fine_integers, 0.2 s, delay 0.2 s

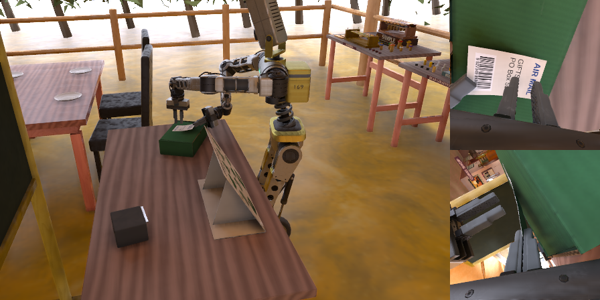R 444 -34 103, 77 60 -20, -29 5 -96, 0. L 531 -27 126, 3 0 -100, 98 -19 3, 19. Base. Camera 240 1868 906, 2 -89 -45, -100 -2 -2
44353,-3400,10294,-15183,9600,-4951,0,53073,-2718,12577,24089,19857,346,1909,0,0,0

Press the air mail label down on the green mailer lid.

44059,-3286,9595,-15195,9594,-4950,0,53083,-2723,9799,24076,19842,361,1909,-5,-2,2
